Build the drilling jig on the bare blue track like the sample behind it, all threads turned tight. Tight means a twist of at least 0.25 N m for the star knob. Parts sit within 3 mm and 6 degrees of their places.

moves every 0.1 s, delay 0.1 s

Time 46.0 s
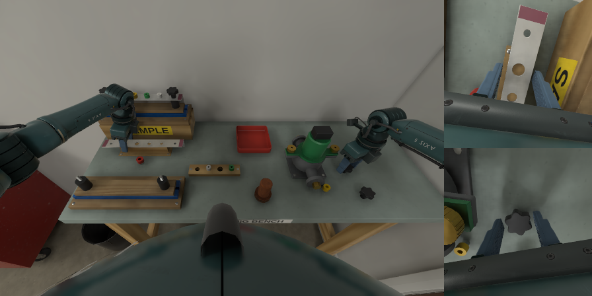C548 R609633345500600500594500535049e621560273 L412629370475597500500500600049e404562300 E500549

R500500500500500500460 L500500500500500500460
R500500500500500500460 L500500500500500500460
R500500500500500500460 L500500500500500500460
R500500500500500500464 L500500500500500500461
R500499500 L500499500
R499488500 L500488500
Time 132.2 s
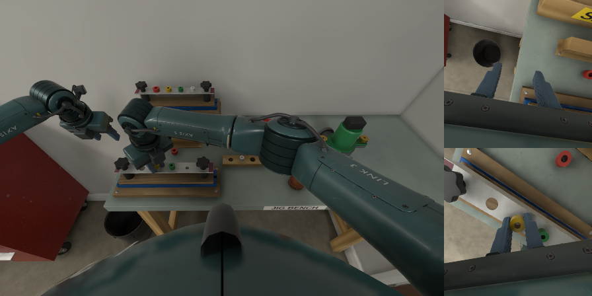C548 R450615334489599512571500570020e528559305 L407609361500594535600500499051e376557273 E500549

R501513501
R501515501
R501518501
R500501501
hold
R500501501500500500500
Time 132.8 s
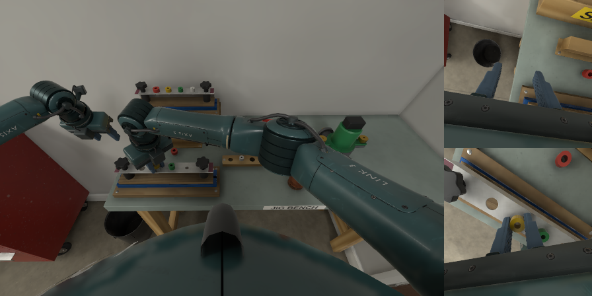C548 R450615334489599512571500570020e528559305 L407609361500594535600500499051e376557273 E500549

hold
hold
hold
R501500500
R501498500
R501498500
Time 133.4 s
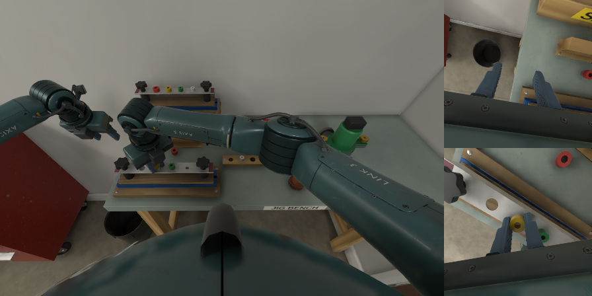C548 R451615334489599511571500570020e528559305 L407608361500594535600500499051e376557273 E500549

hold
hold
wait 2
R500496500
R500492500
R500493500
